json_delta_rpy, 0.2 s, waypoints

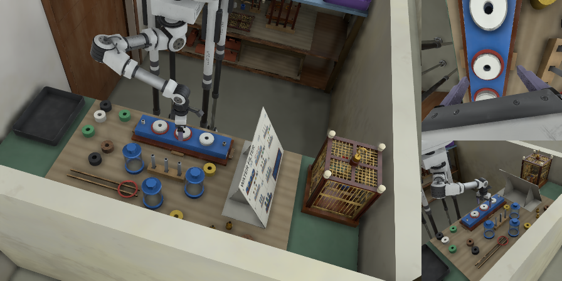R 570 161 123, 0 1 -100, 96 28 0, 106. Base. Camera 1562 504 1446, -59 -12 -80, -29 96 7

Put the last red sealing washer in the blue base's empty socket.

{"arm": {"position": {"x": 35.5, "y": -15.1, "z": 34.1}, "rotation": {"roll": 0.0, "pitch": 0.0, "yaw": -7.8}}}
